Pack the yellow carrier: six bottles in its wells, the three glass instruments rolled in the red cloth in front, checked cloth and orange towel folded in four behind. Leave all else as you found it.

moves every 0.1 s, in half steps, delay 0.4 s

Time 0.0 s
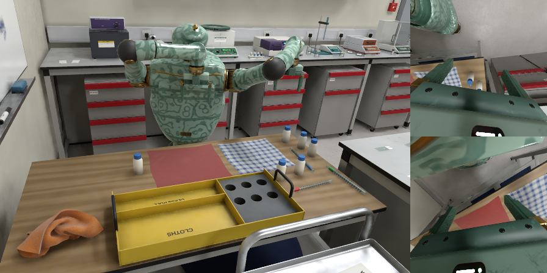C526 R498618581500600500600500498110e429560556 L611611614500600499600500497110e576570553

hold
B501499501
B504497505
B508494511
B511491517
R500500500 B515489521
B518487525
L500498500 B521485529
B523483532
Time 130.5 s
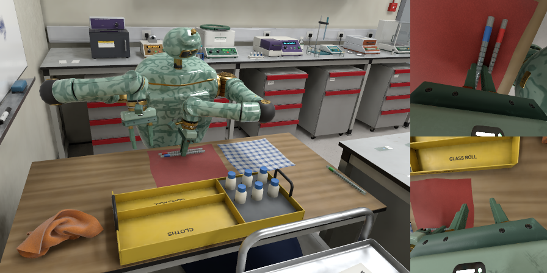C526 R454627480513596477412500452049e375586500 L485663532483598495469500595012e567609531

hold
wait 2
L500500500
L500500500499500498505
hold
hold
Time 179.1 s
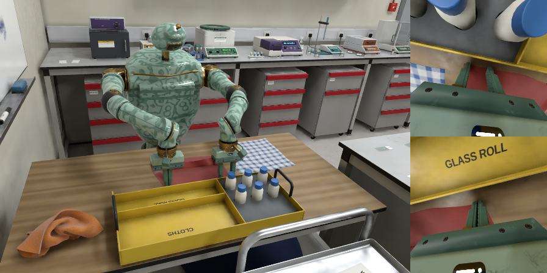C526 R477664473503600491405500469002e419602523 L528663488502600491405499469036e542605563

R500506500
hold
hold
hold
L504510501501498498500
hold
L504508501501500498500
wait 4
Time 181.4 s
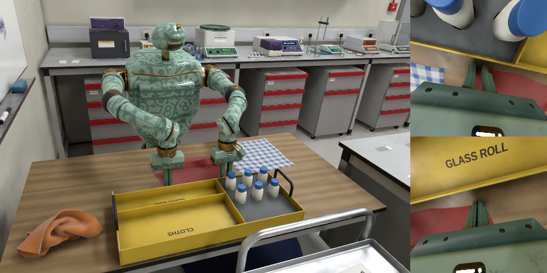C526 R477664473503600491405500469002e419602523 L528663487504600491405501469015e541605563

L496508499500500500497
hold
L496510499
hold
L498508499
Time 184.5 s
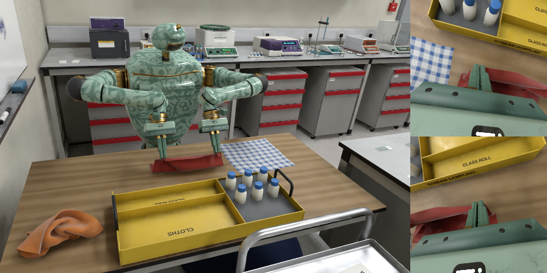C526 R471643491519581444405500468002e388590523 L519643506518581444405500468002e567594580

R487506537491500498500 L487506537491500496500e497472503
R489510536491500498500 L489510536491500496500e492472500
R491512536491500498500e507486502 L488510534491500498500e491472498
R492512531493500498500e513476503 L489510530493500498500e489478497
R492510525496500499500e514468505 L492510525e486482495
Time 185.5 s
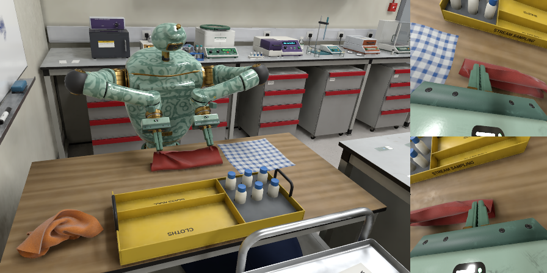C526 R465646508523568430405500468002e387584524 L514645523523568431405500468002e567584582

hold
hold
R496504509 L498502509
R494508518502500499500 L496508516502500501500
R494512524504500501500 L492512523504500501500
R493514527505502503500 L491514527504500501500
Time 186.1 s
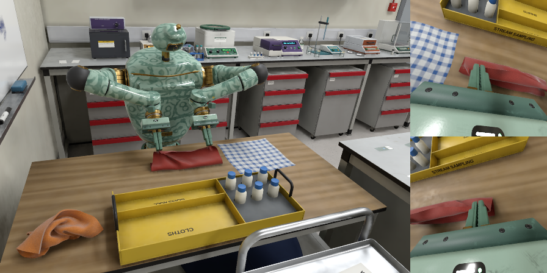C526 R465646509523567430405499468002e389580525 L513646524523567430405500468002e566583581

R491518529507502502500e512498499 L490516532505500503500
R489518530506500500500e510496499 L492516531505500503500e493498498
R489518530504500501500e510498499 L491516529506500500500
R491518529505500503500e512502497 L489518528506500500500
R493520529507500502500e514500498 L491520527507500502500
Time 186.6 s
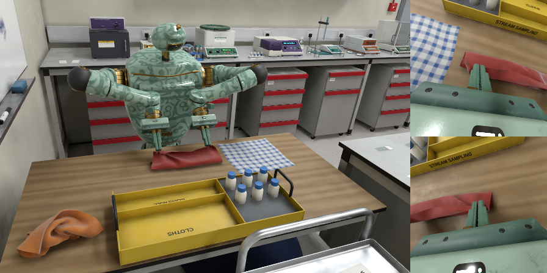C526 R463649514522569432405500469002e390581525 L512649529523569432405500468002e565584580

R493520527507500502500e512498499 L493520527505500503500e492504494
R492518523e510498499 L492518525504500501500e494500491
R492514519504500501500e510500499 L492514519504500501500e492500494
R495510514 L495510514e495502495
R499506511502500501500 L496506509502500501500e495502497
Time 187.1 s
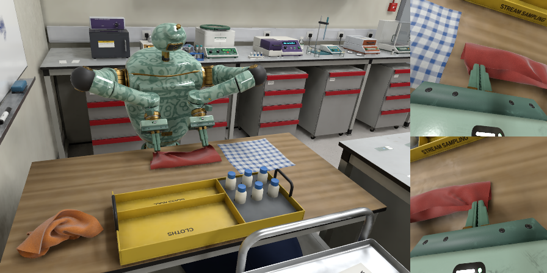C526 R461654522521573435405500469002e393581524 L509654537522573436405500468002e564584579

L498504507e498500499
R499500502
hold
hold
hold
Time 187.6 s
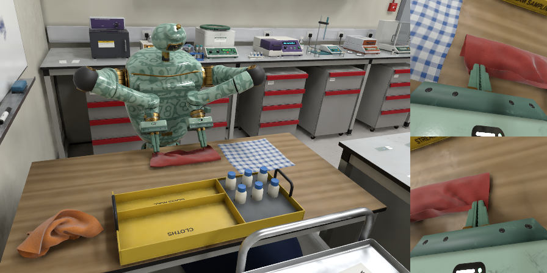C526 R460658526520575438405500469002e395581524 L508657540521575438405500468002e562585577

R501488496502500499500 L501488496
R502476491 L502476491502500501500
R505466486504500501500 L503464487505500503500
R506460484507498502500 L506458482507500502500
R507462478512500505500 L508460477511500503500
R507466473516500504500 L507466473516500504500
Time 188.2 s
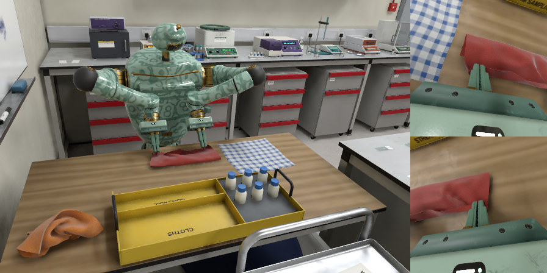C526 R460657525521576438405500469002e394581524 L508656540521576438405500468002e562584578

R511472470520500505500 L511472470520500507500
R510476468522500507500e487490505 L512476468523500508500
R512478466525500508500 L512478466523502508500
R512478466525500508500 L512480466523502508500
R510482466525500508500 L512484468523500508500
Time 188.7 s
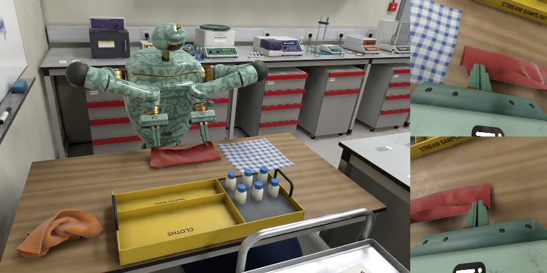C526 R461648520518581445405500469002e387577526 L510647535519581445405500468002e566580583

R510486468522498507500 L510486468523500508500
R511492470522498507500 L508490469523500508500
R509496471525500508500 L508494469523500508500
R509500471525500508500 L511500470523500508500
R511502470523500508500 L511502472523500508500
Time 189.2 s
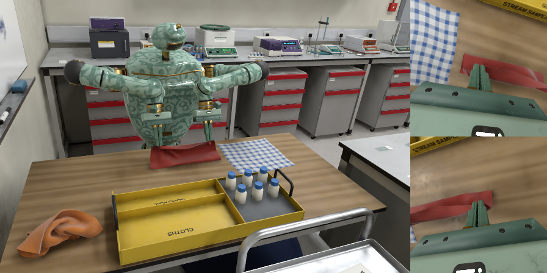C526 R464642511512593464405500469002e386576527 L513642526512592464405500468002e567580584

R511502470523500508500 L511504472523500508500
R509504471525500508500 L511506470523500508500
R509508471525500508500 L511510470525500508500
R509512471523500508500 L509512471525500508500
R511516470522500507500 L511516470522500507500
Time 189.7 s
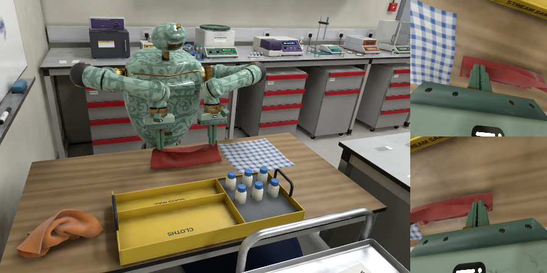C526 R467642503505599486405500468002e393577525 L515641518505599485405500468002e563581579

R509518471522500507500 L511518472522500507500
R508518475520500507500 L510518475520500507500
R507514480516500506500 L507514480516500506500
R504510484511500503500 L505510486511500503500
R501506489507500502500 L504506491506500500500
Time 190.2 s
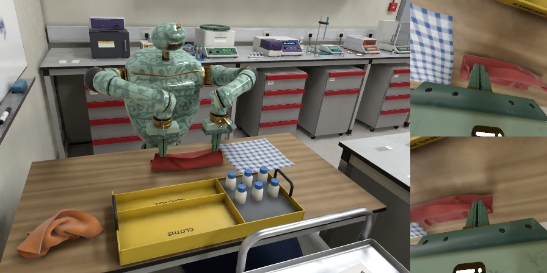C526 R470644495498600508405500469002e407582524 L518644509497600508405500468002e552585570

R501502496
L502498499500500500500
hold
R500498500500500500500
hold
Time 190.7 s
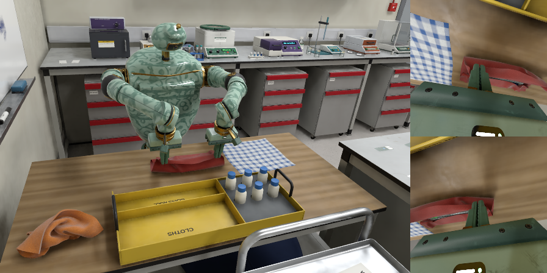C526 R471648490493597522405501469002e420588525 L520647504493597522405500468002e538591563

hold
R499498502
hold
hold
hold
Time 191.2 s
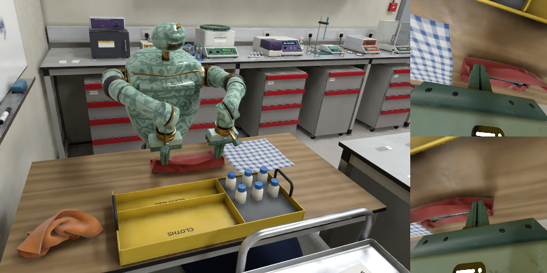C526 R472648489493597523405500469002e421588525 L520647504493597522405500468002e538591563

hold
R502504493496500499500 L502504493496500499500
R504510482491500496500 L508510483491500498500
R506514474486500495500 L512516474486500495500
R506516469482500494500 L514518467484502494500
R508520467480500495500 L516520465481500492500
R507522465480500495500 L516522467480500493500
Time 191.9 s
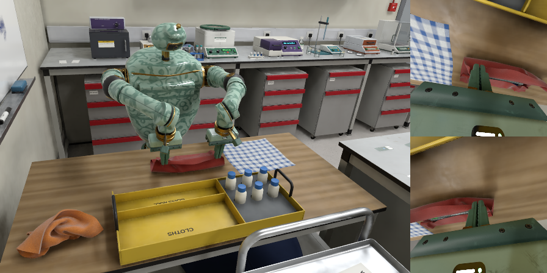C526 R472649489493597522405500469002e421588525 L520648504493597521405500468002e538591563

R506524467480500495500 L515526469480500493500
R506526469480500495500 L513526470481500492500
R506524474482500494500 L510524475484500494500
R505520480486500495500 L509520481486500495500
R502512485491500496500 L509514487489500497500
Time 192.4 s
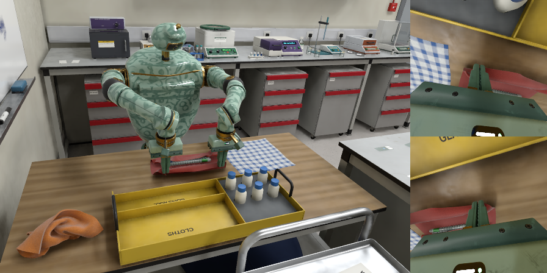C526 R474654481498600507405500469002e420591524 L524653495498600507405500469002e538594563

R499508490493500498500 L506508492493500498500
R498504494 L503504497
hold
L504498501499500498500
hold
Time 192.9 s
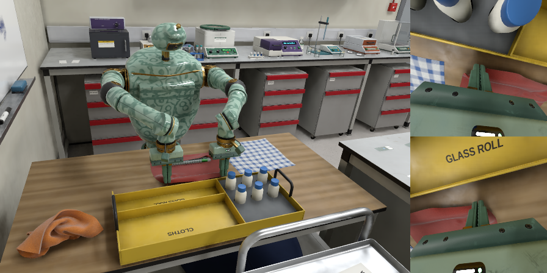C526 R476659474503600494405500468002e418594523 L526659489502600494405499469002e540597563

R496498501499500502528 L503498503499500498528
hold
hold
hold
hold
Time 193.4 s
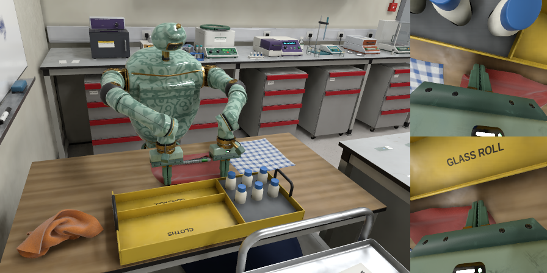C526 R476660474503600492405501468002e418594523 L526660488502600492405499469002e540598563

hold
R499482504500500500503 L499480502500500500503
R496464509500500500506 L496460509500500500506
R492450523 L492448525
R490450540499500498500 L490452542498500501500
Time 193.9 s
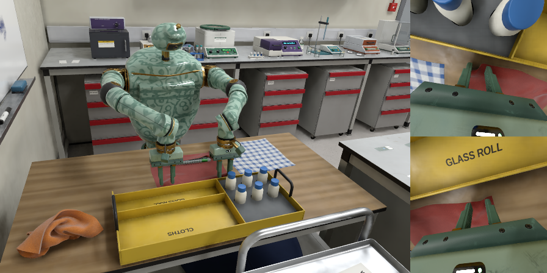C526 R476660473502600492405500468030e418594523 L526660488503600492405500469030e541598563

R485460554498500499500 L488464557498500501500
R481474563498500499500 L487474568498500499500
R478480566498500499500 L484480572498500499500
R478480568498500499503 L484480572498500501503
R480480567 L484480572498500501500
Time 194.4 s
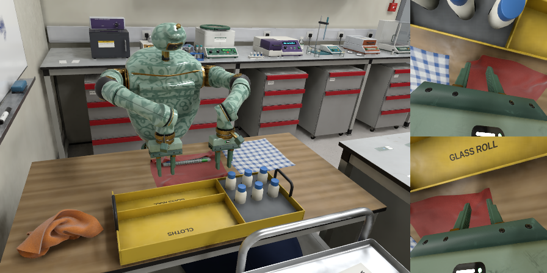C526 R474652478503600491405500468036e413588523 L525651493503600491405500469036e547591567

R482480567498500501503 L485482570498500501504
R482484558498500501500 L487484561
R485488547 L489488553500500500500
R488490534500500500500 L491490537
R492492525 L494492526
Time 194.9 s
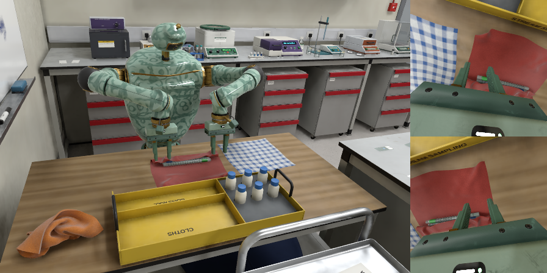C526 R469646494504599488405500469039e398580524 L522645511504599488405500469039e561583577

L496496516500500500500
R499498504
hold
hold
R503508510502500499500 L498506509504500501500
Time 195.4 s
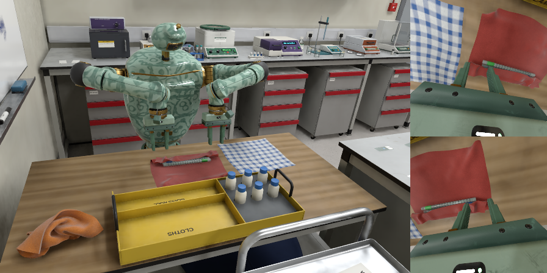C526 R466643506504599487405500469040e392577526 L519643523504599487405500469040e567581583

R505518519504500501497 L494516518506500500500
R508528529509500502500 L492526525509500502500
R507532535511500503496 L492530531509500504500
R508534537511500503500 L493532535512500505500
R508534537509500504500 L492532533511500503500
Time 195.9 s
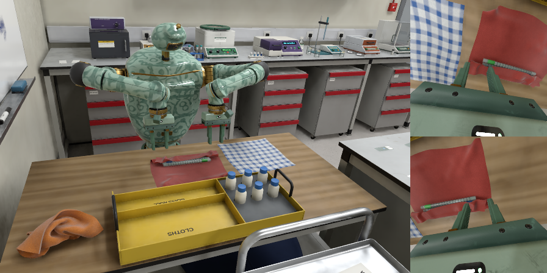C526 R466643507504599487405500469040e392577526 L519643524504599488405500469040e567581583

R508538531509498504500 L491536529511500503500
R505540526509500502500 L493538520507500502500
R504538515504500501500 L497536511504500501500
R502532506 L500530506
R501524502 L499522502
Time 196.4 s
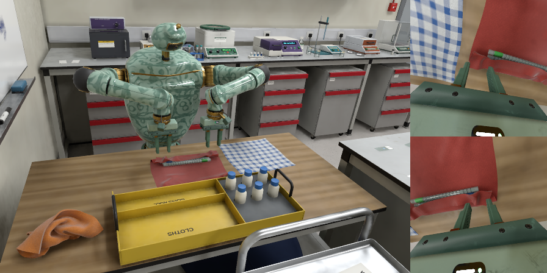C526 R468652515502600496405500469035e396582524 L517651532501600497405500469040e569585583

R498516501 L500516500
R498508501500500500497 L500508500500500500497
R498508501500500500496
hold
R499498502500500500503
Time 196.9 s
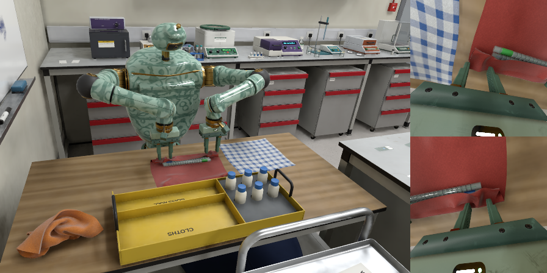C526 R469661519500600500405500468035e398587522 L516660535500600501405500469040e569590582

hold
hold
L499498502500500500503
L499498502
L501498502500500500497
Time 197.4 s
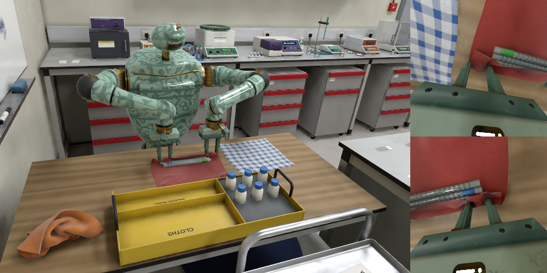C526 R469662519500600500405500468034e398588522 L516661535500600501405500469037e569591582

R500498500500500500494 L500500500500500500494
L500500500500500500494
R501498502500500500494 L498498501498500501494
L499498502498500501494
R501500502500500500494 L501498502500500500494
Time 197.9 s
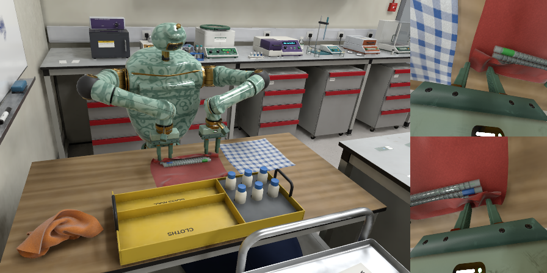C526 R469662519500600500405500468034e398588522 L516661535500600501405500469037e569590582

R500500500 L501500502500500500494
R498500501500500500494 L500500500500500500494
L500498500500500500494
R500498500500500500497 L498498501500500500494
R500498500 L499498502500500500496
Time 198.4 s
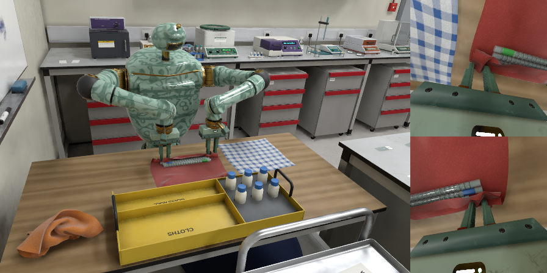C526 R469662519500600500405500468016e398588522 L516661535500600500405500469022e569591582

R498500501500500500497 L501500502500500500497
R498500501
L502500501501498498497
hold
L503500503499500498500
